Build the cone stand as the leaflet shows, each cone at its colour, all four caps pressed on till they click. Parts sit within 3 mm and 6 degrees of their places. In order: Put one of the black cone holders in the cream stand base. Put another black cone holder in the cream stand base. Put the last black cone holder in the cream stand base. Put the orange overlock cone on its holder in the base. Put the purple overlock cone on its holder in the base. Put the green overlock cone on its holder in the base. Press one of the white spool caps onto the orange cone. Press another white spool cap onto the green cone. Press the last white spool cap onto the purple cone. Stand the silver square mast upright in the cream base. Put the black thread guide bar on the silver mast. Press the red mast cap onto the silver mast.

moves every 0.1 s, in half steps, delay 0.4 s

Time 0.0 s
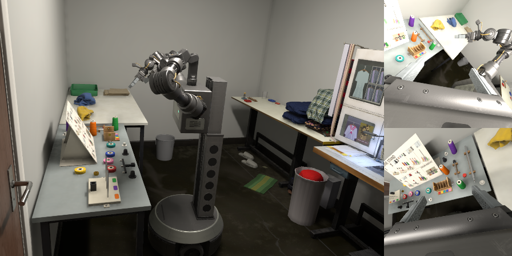C518 R399606781445573459470528591110e467557864 L448571695453549573562459567110e473559586

hold
R500498500 L500498500
R500492500e500492500 L500492500e500492500
R500482500e500482500 L500482500e500482500
R500474500e500472500 L500474500e500472500
R500466500e500466500 L502466499e500466500
R500458500e500460500 L502458499e500460500
R502450499e502454499 L500452500e501456502
R502446499e504452499 L500446500e501452502
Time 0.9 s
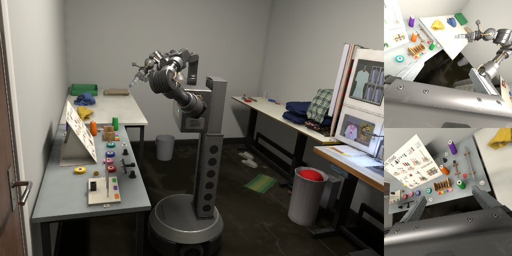C518 R398605781445573459470528591110e467555864 L448570695453549573562459567110e473557586

R500452500e502454499 L500452500e501454502
R500454500e500456500 L501454502e500454500
R500456500e500456500 L500456500e500456500
R500456500e500456500 L500454500e500456500
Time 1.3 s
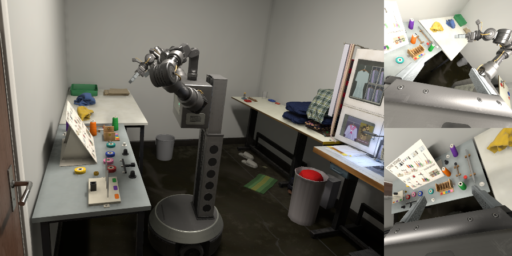C518 R398596781445573459470528591110e467547864 L448561695453549573562459567110e473549586

R500458500e500458500 L500458500e500458500
R500460500e498460501 L500462500e500458500
R500458500e500458500 L500460500e500458500
R500458500e500458500 L500458500e500458500
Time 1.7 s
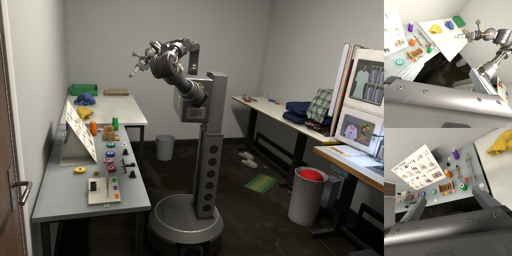C518 R398586781445573459470528591110e467538863 L448551695453549573562459567110e473540586

R500458500e500458500 L500458500e500458500
R500456500e500456500 L500456500e500456500
R500458500e500456500 L500456500e500456500
R502454499e500456500 L500454500e500456500
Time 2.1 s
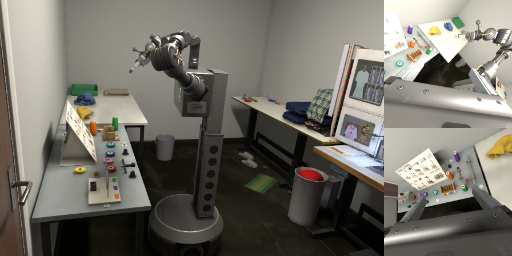C518 R398577781445573459470528591110e467529864 L448543695453549573562459567110e473531586

R502456499e500458500 L502458499e500458500
R500460500e500458500 L502460499e500458500
R500458500e500458500 L500458500e500458500
R500458500e500458500 L500458500e498458501
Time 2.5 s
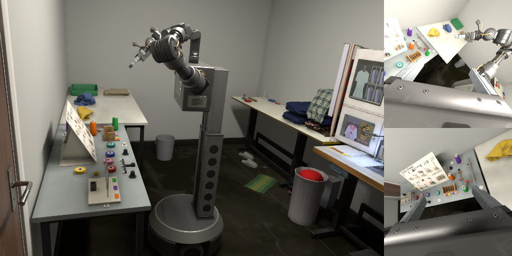C518 R398568781445573459470528591110e467520863 L448534695453549573562459567110e473522586

R500458500e500458500 L500456500e498458501
R500458500e500458500 L500456500e500456500
R500458500e500458500 L501458502e500456500
R500458500e500458500 L501458502e500456500
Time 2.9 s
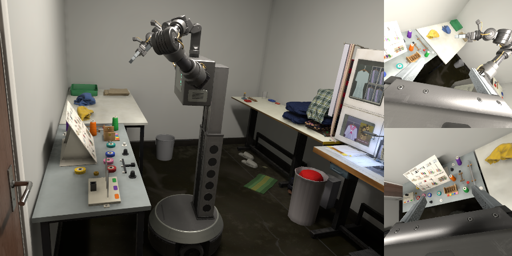C518 R398560781445573459470528591110e467511863 L448525695453549573562459567110e473513586

R500458500e500458500 L500458500e500458500
R500458500e500458500 L500458500e500458500
R500456500e500458500 L500458500e500458500
R500458500e500458500 L500460500e500460500
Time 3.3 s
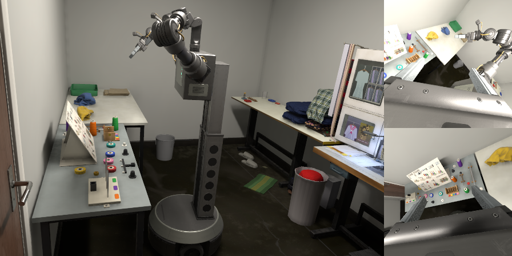C518 R398551781445573459470528591110e467502863 L448516695453549573562459567110e473504587

R500458500e500458500 L500458500e500460500
R501462502e498460501 L502462499e499460498
R502470499e495462504 L502468499e497462497
R502480499e496472501 L500478500e499472498
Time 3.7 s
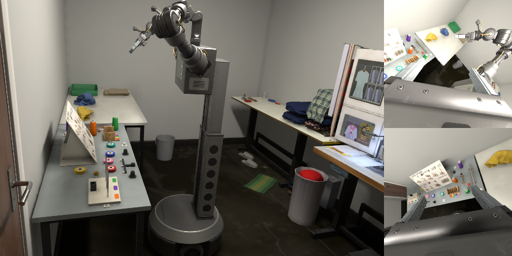C518 R398543781445573459470528591110e467494863 L448508695453549573562459567110e473496587

R500488500e498484501 L500488500e500484500
hold
hold
L500498500
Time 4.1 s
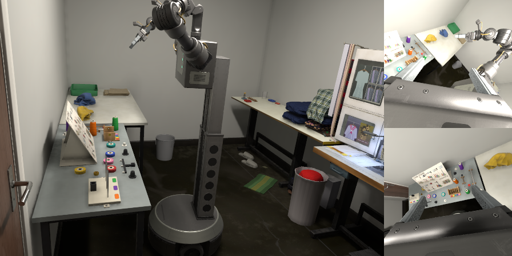C518 R399534781445573459470528591110e467485864 L448500695453549573562459567110e473487586

hold
L500498500
hold
B505500505
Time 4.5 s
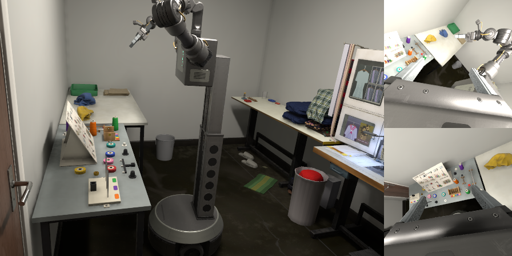C518 R398533781445573459470528591110e467483864 L448498695453549573562459567110e473485586

B516500516
B528501530
R486504493 B540502542
R483504488 L483504488 B550502550
B557503556
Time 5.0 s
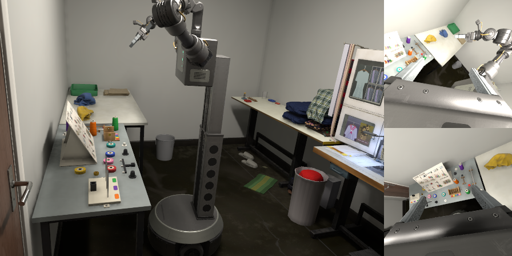C518 R398533781445573459470528591110e465483863 L448498695452549573561459568110e473485586

B561503563
R502498496 B562504564
B560504562
B557503558
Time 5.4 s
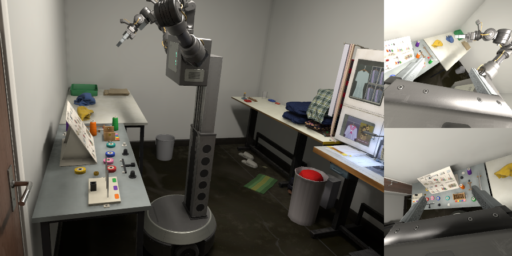C518 R377533762451573453459528587110e433483852 L436498682444549566553460575110e474485577

B551503550
B542502543
R504498505 B530501531
B519501518
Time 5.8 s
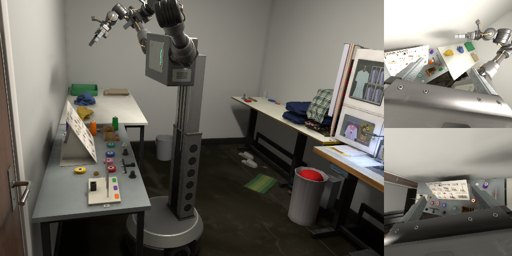C518 R348533729460573445445528578110e384483824 L421498661434550556539459582110e478486563

L510496512
R511496514
hold
hold
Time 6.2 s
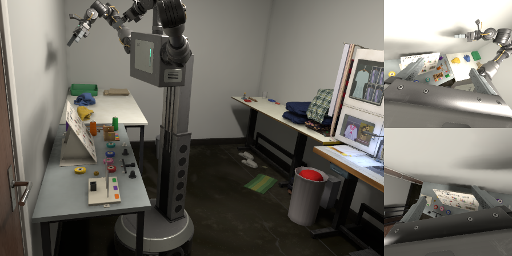C518 R328533695469574440433528569110e354483800 L410498639426550545526459587110e481486554

hold
hold
hold
R501498502
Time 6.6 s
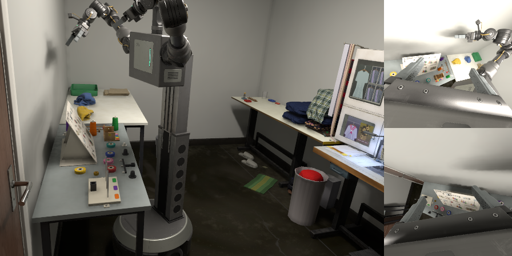C518 R328533694469573439432528568110e352483799 L410498639425549544525459588110e481486553

hold
hold
L476514502497504497500
L447530502496508495500
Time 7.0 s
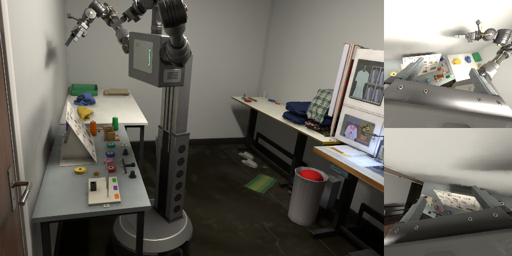C518 R327533693470573439432528568110e352483798 L410498638425549544525459588110e481485553

L420544507494510492500
L405554511491512492496
L403562515489514493500
L410568517489516493492
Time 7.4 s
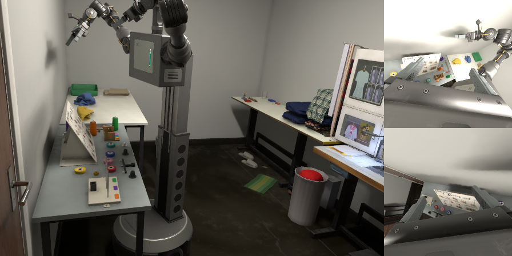C518 R328533694469573439432528568110e352483798 L409499639426550544525460588110e480486553

L426580520489516493500
L441594520489514493496
L455604521491514495500
L467610522489514496497e442556512
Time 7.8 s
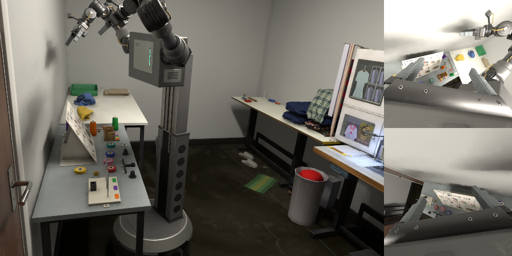C518 R327533694469573439432528568110e352483798 L391510641433557548531463588106e460491555

L479614525488514495500
L490614526488514495496
L499614527489514496500
L505614527489514496496
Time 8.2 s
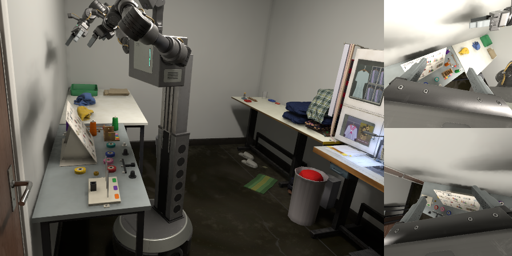C518 R328533694469573439432528568110e352483798 L378528646441564550539468586098e443501558

L506614526489514496500
L508614525489514496496
L510616525489514496500
L515616524489512496496
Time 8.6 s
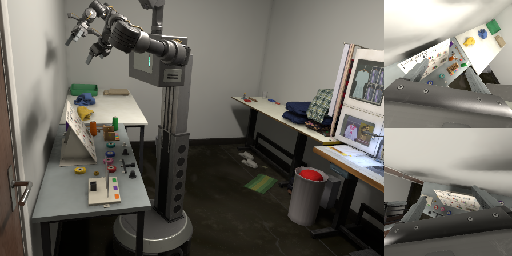C518 R328533694469573439432528568110e352483798 L375552651449570550547474584091e433514561

L518614522490512498500e484578518
L522614521490512498496
L525612518490512498500
L530612517490512498496
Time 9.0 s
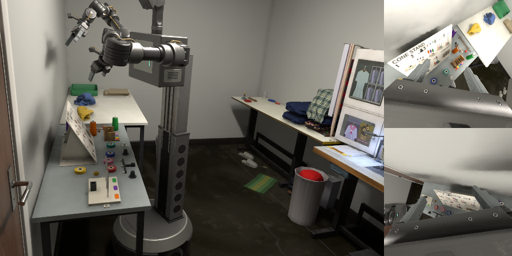C518 R328533694469573439432528568110e352483798 L377576657456575549555479581083e425530565

L536612515489512499500
L539610512489512499497
L542608510490512500500
L546608509492512499496
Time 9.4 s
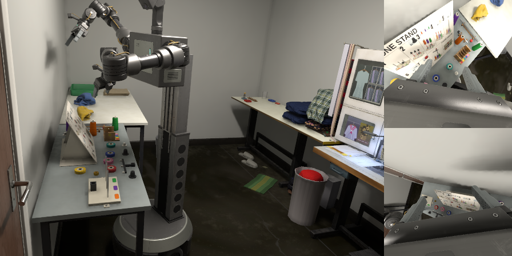C518 R328533694469573439432528568110e352483798 L380597661461579548561483578075e423547569

L552606506492512499500
L556604505490512500496
L559602503490510500500e557572510
L561604502490510500496e564568509
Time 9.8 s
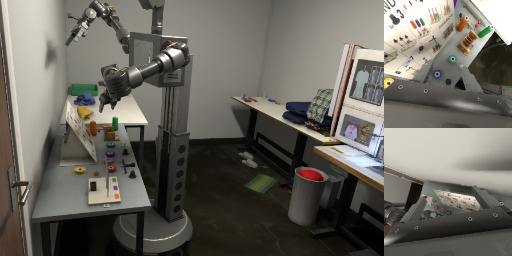C518 R328533694469573439432528568110e352483798 L388623664466583545568489572068e426566573

L558600501493510501500
L558598501493510501500
L552590501493510501500
L547578500493508501500
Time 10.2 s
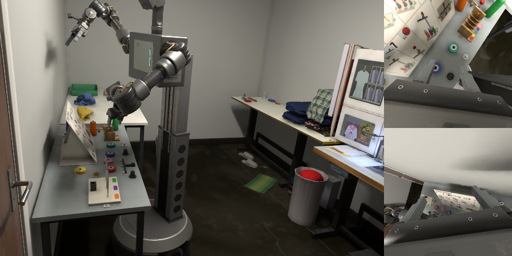C518 R328533694469573439432528568110e352483798 L398642665469585542573493567060e437583575

L537560501494506502500
L527542501496506501500
L514524501
hold
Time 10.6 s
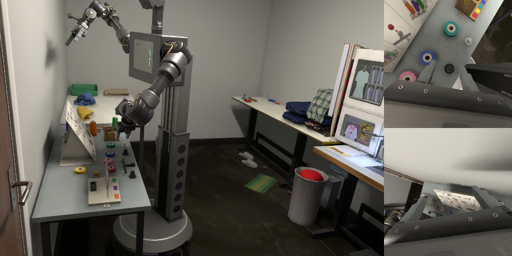C518 R328533694469573439432528568110e351483798 L411665665473588539579497562056e451595577

hold
hold
hold
L495516507500500500494
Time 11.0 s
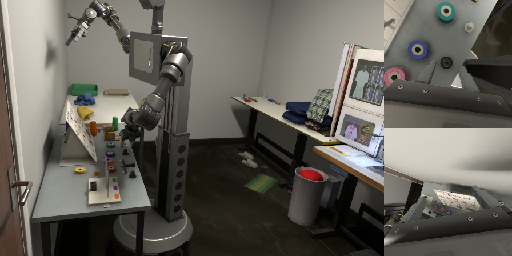C518 R328533694469573439432528568110e351483798 L417674665474589537581500559056e458600579

L490534510500500500490
L490542513
L490542510
L497538505
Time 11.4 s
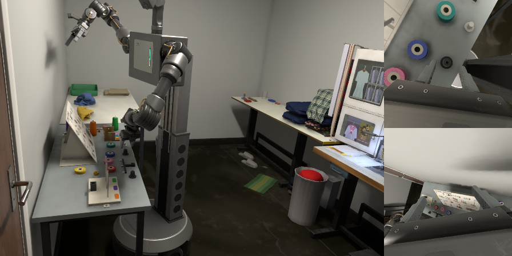C518 R328533694469573439432528568110e351483798 L417675665474589537581500559056e458600579

L498532501
L499518498
L500506500
hold
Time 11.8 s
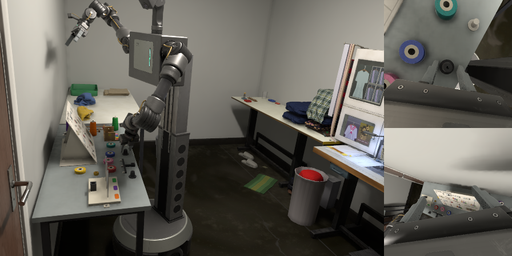C518 R328533694469573439432528568110e352483798 L415684667474589537581500558046e458603583

L500500500500500500469
L500500500
hold
hold
hold
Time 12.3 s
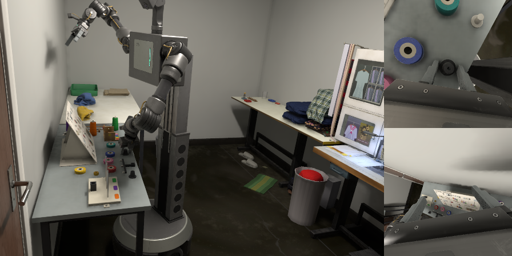C518 R328533694469573439432528568110e352483798 L415687667474589537581500558046e458605585

hold
L500500500500500500510
L500500500500500500507
hold
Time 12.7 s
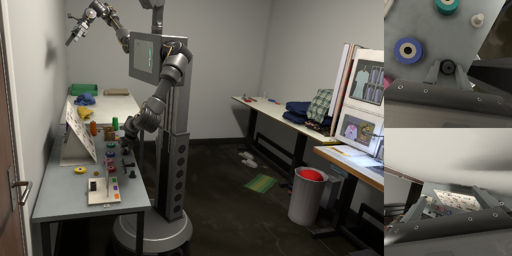C518 R328533694469573439432528568110e351483798 L415687667474589537581500558037e458605585

hold
L500498500
L498494501
L498492501500500500471
hold
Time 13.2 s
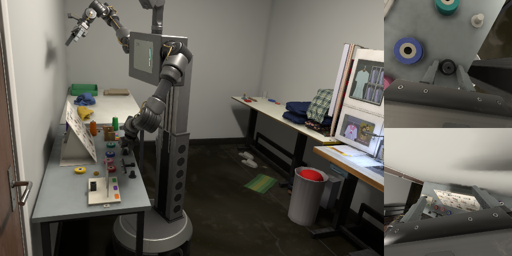C518 R328533694469573439432528568110e351483798 L415687667474589537581500558044e458605585

hold
hold
hold
hold
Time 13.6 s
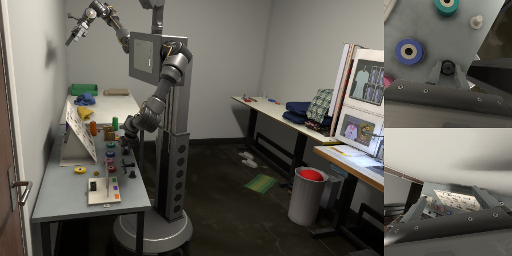C518 R328533694469573439432528568110e351483798 L415686668474589537581500558024e458605585

L500474500
L502446496500498500500
L507428471500488500500
L514430442500478500500
L518442412500468500500
L520456395500464500500
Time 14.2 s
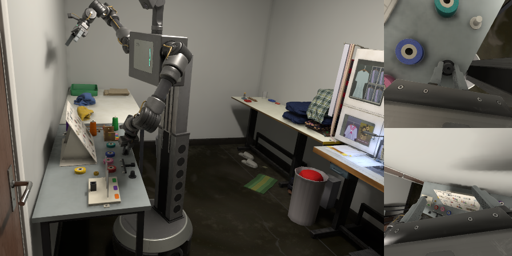C518 R328533694469573439432528568110e351483798 L415684668474589537581500559024e458604584

L516464388500462500500
L512466386500462500500e571448439
L508466384500462500500e569444443
L507466386500462500500e567444450
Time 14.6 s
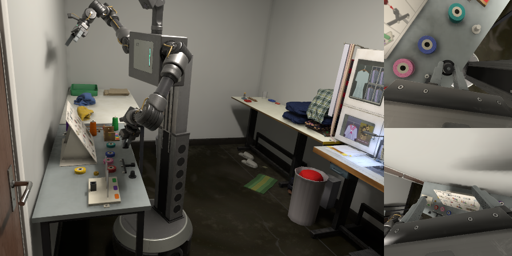C518 R327533694469573439432528568110e351483798 L417670657469589533572500569024e463598574

L508464384498462501500e565442456
L508464384498462501500
L507466386500462500500
L507466386500462500500
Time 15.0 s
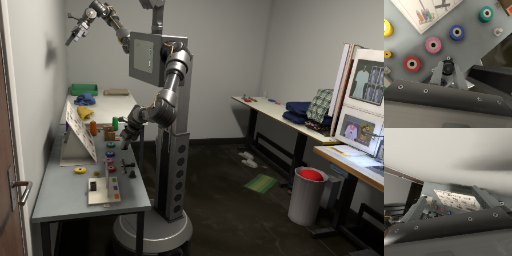C518 R328533694469573439432528568110e352483798 L419663634461589524551499586024e478587561

L508466384499462498500
L509466386499462498500
L508466384500462500500
L510464383500462500500
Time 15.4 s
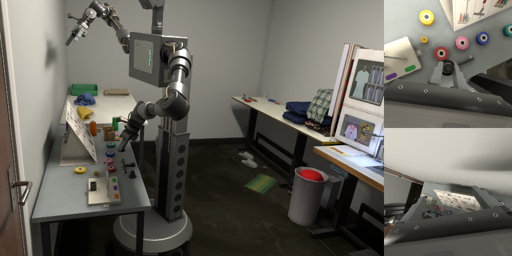C518 R328533694469573439432528568110e352483798 L420655610456589512526500597024e491575552

L512464386500462500500
L513468393499464498500e526454491
L512480407499470498500e519466495
L505494428500478500500e513480497
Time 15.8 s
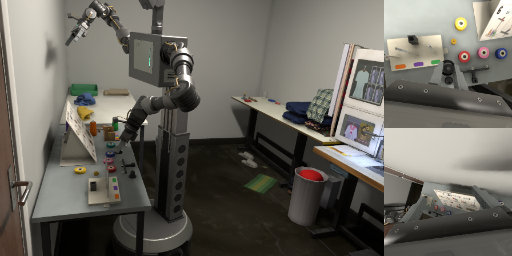C518 R328533694469573439432528568110e352483798 L422648586455589500499500600024e501564548

L497512459500488500500
L492520481
L491516495
L496508501
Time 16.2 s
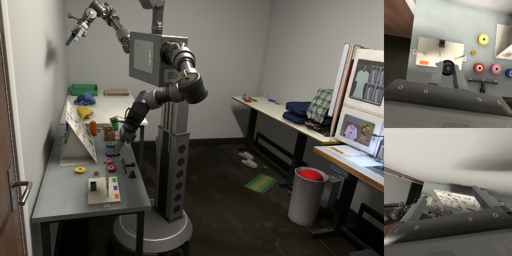C518 R328533694469573439432528568110e352483798 L424642564456589488474500597024e507555546

hold
L501500502
hold
hold
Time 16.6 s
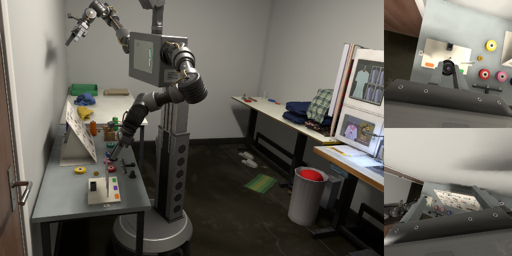C518 R328533694469573439432528568110e352483798 L423645558457589486469500595024e506555546

L482506497
L464512494
L464516494
L476516496
L489520499
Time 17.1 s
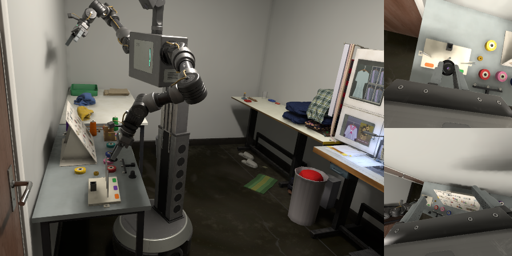C518 R328533694469573439432528568110e352483798 L423645558457589486469500595024e506556546

L497526500
L503542500498500501500
L501558502
L500568500
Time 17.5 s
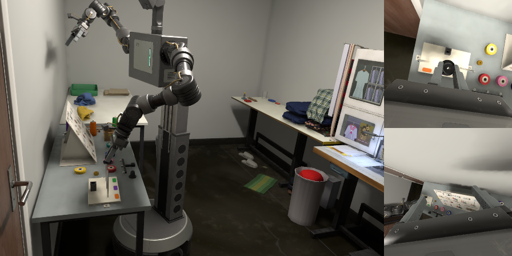C518 R327533694469573439432528568110e352483798 L416648557457589486469500595024e500558546

L500572500
L501574502
L501572502
L503566500
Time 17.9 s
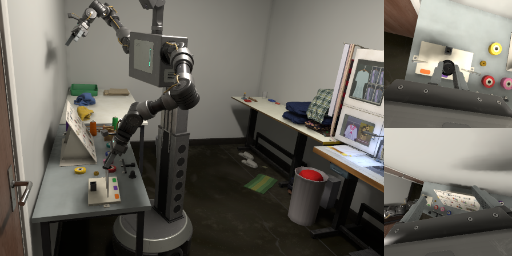C518 R328533694469573439432528568110e352483798 L416656557457589486469500595024e499563548

L500558500
L500546500
L500534500e485516507
L500518500
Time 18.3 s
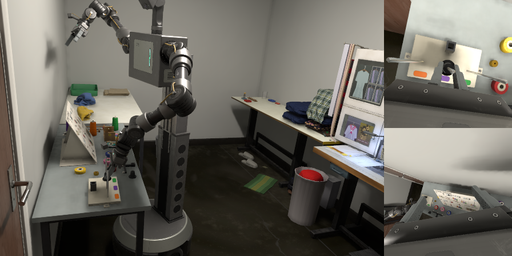C518 R328533694469573439432528568110e352483798 L416670557457589486469500595024e496572551

hold
hold
hold
hold
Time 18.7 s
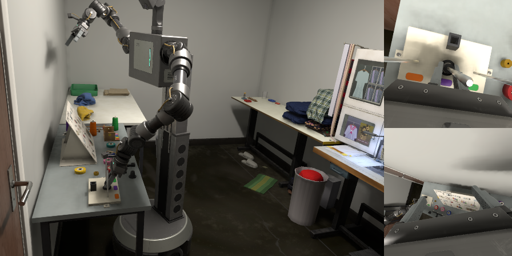C518 R328533694469573439432528568110e352483798 L416682557457589486469500595024e493578554

L501502502500500500514
hold
hold
hold
hold
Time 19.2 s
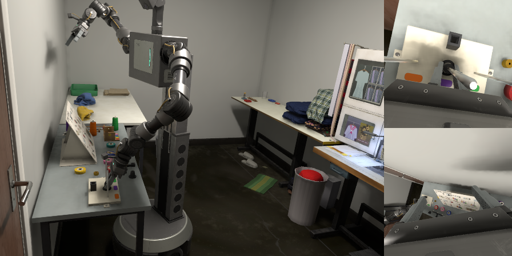C518 R328533694469573439432528568110e352483798 L416682557457589486469500595024e492578554

hold
L517480504
L537458513
L555442529500496503500
L562444550498492504509
L560464575499488506500
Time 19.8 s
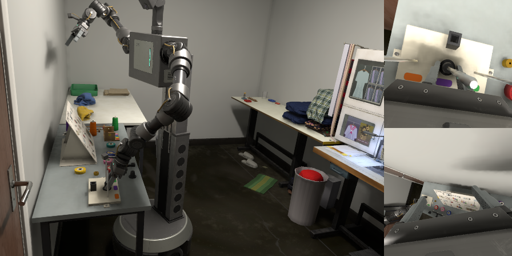C518 R328533694469573439432528568110e352483798 L416682558457589486469500595038e492578554

L549490597499486506518
L544506609500484503500
L540510607500484500500e511550532
L538510596500486497500
